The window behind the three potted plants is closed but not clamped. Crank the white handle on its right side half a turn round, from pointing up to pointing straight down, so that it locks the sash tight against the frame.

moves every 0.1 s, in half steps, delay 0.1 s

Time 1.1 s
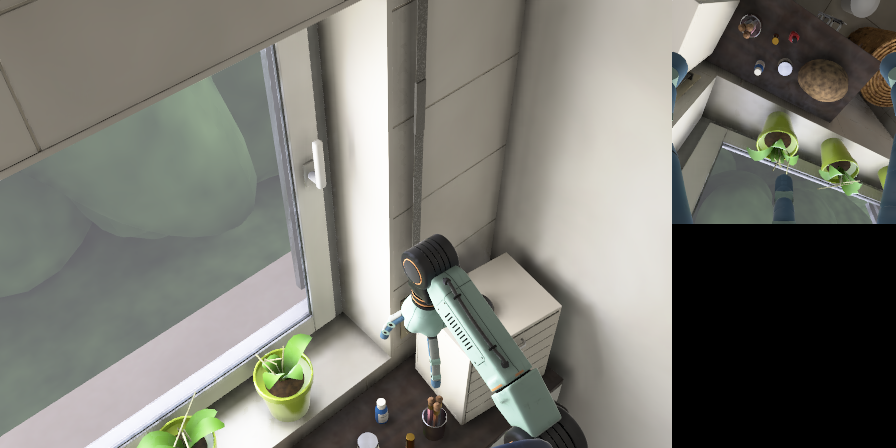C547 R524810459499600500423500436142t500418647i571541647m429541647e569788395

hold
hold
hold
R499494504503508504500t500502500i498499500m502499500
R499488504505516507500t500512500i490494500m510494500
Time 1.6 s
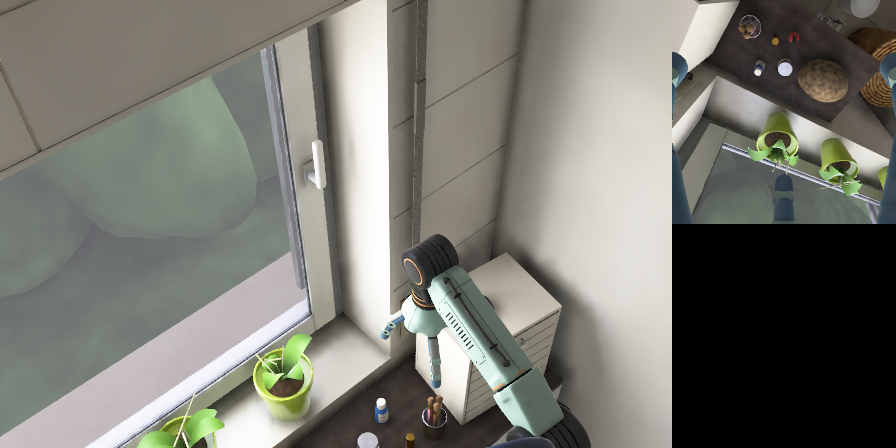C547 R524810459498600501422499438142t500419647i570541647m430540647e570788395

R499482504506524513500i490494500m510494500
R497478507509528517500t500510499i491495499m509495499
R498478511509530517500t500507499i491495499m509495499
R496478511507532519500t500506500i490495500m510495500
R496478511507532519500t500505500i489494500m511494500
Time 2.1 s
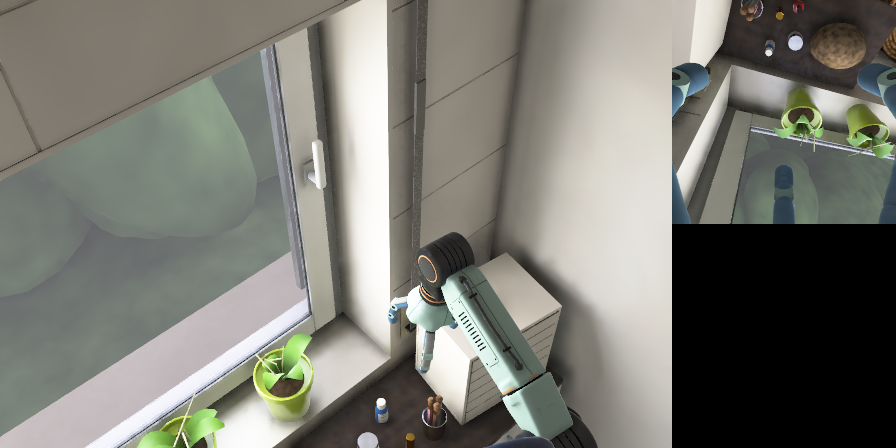C547 R524805461487599509410492457114t500434646i556532646m444532646e572788392

R496478511505532519500t500506500i489494500m511494500
R496478511503532522500t500507500i490494500m510494500
R496476513503532522500t500508500i496497500m504497500
R494476511503530522500t500509500i496498500m504498500
R494478513503528522500t500509500
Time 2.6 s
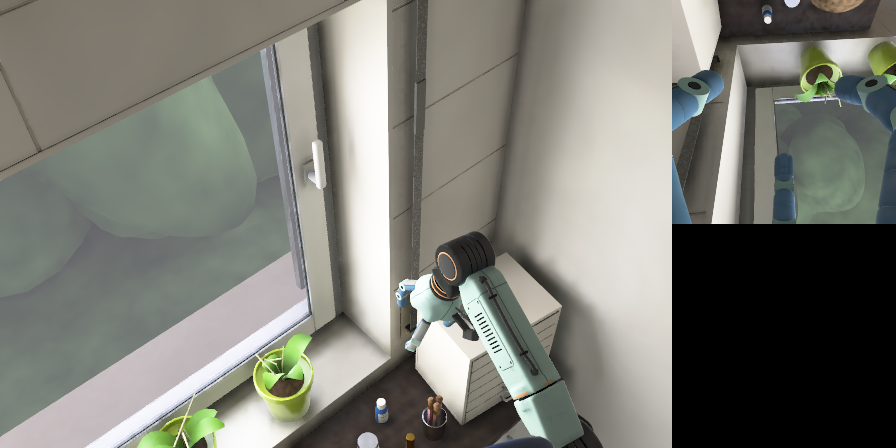C547 R522798465471594520405473488086t500446646i543525647m457525647e575787388

R494478513501530522500t500500501i495497500m505497500
R494476513499530522500t500512499i481488496m519489496
R492478513499528522500t500504500i495497500m505497500
R492478515500528524500t500503500i505503501m495503501
R492476515498528527500
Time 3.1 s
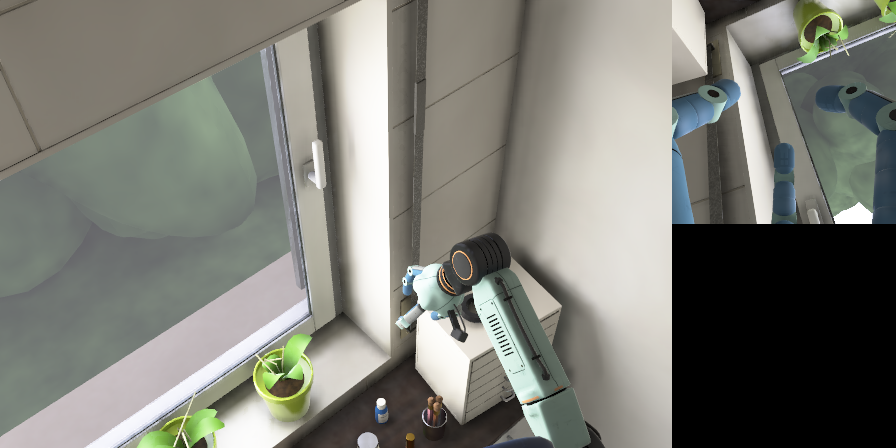C547 R520793469460587528411455511063t500455646i532518646m468519646e576786385

R492476515498528525500
R492478515496528525500
R490478516496528527500
R491478518496526527500
R491478518494524527500
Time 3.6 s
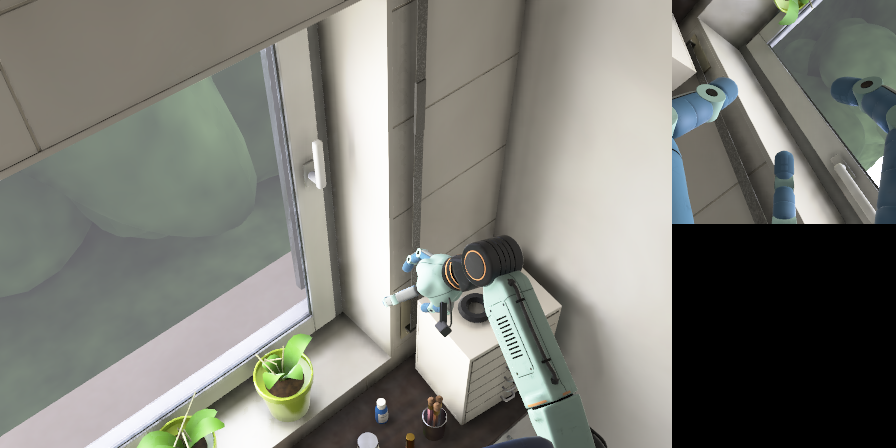C547 R517785474447576538433435537078t500453647i541524647m459524647e577786382

R491476518494524527500
R491476518494524527500
R491478518494524527500
R489478518492524528500
R489478520493524530500
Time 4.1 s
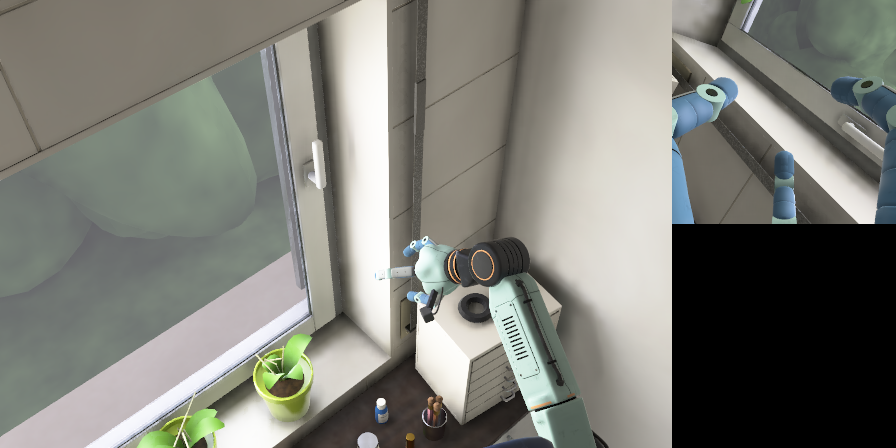C547 R514779479439564547462425554078t500453647i541524647m459524647e577786381

R489478520493522530500
R491476520491520530500
R489476520491520530500
R489478522491520530500
R487478520491520530500
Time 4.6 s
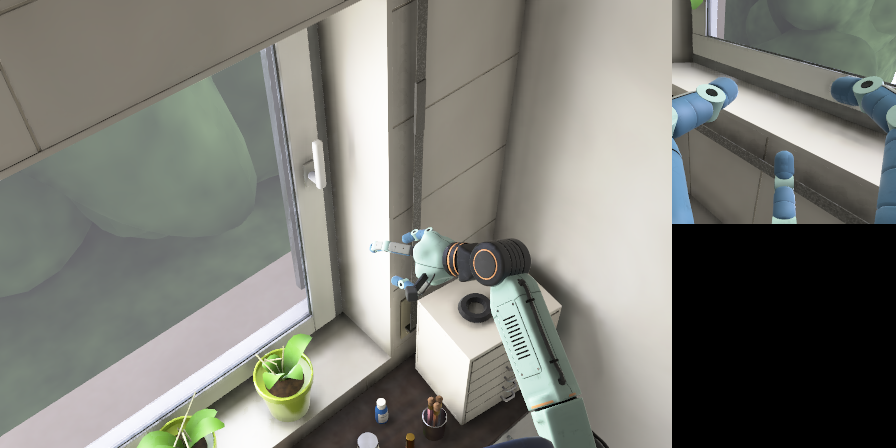C547 R511773484433552553492424564078t500453647i541524647m459524647e577786380

R487478522491520532500
R487478522491518532500
R489478522491518532500
R487476522491518532500
R487476522489516532500
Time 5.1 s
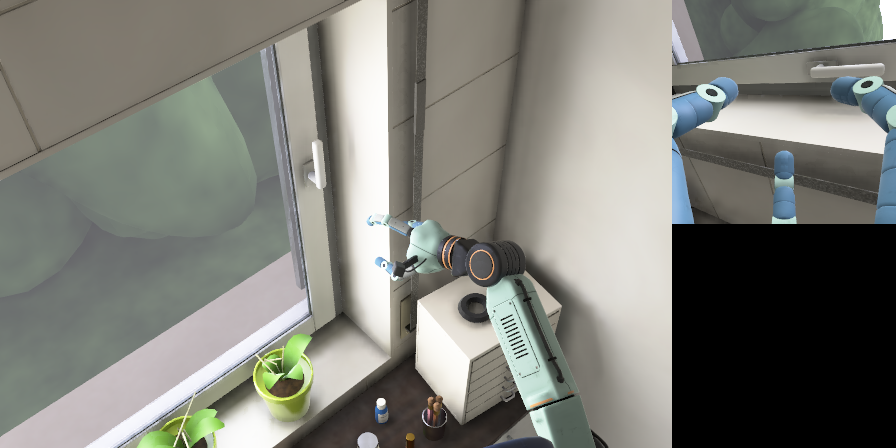C547 R507766491431538561526433570078t500453647i541524647m459524647e577786381

R488478524489514532500
R488478524491514534500
R486476525491514534500
R486476525489514534500
R486478525489514534500
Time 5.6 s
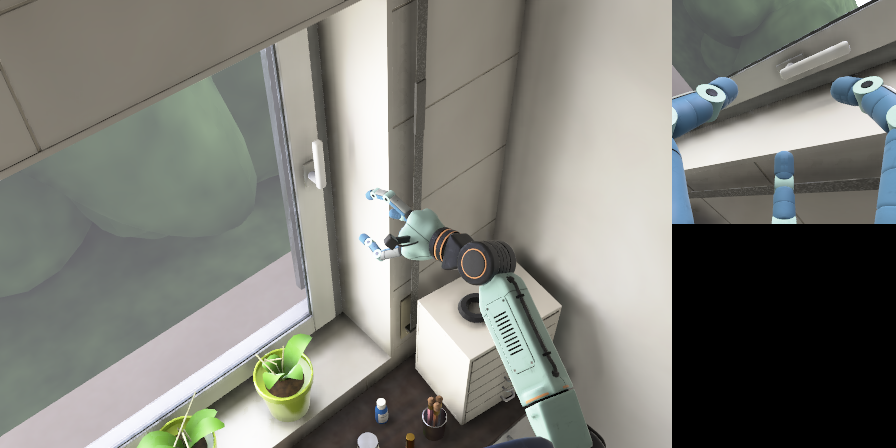C547 R503759498430522568556456571078t500453647i541524647m459524647e576786384

R486478525489512534500
R486478525491512534500
R486478527491512534500
R486478527489510534500
R485480523491508530500
